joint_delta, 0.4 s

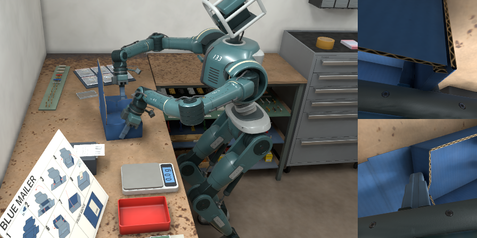R joints 78 43 -80 90 99 -76 42, 502 -140 60, -2 40 -92, -4 92 40, 0. L joints 85 33 -99 101 57 -72 78, 537 113 22, 45 1 -89, -3 100 -1, 9. Torso joints 317. Base. Camera 690 1509 913, -24 -83 -50, -97 24 6

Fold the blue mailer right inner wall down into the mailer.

R498536508460524482423501 L493501493502481506511499 B500500500
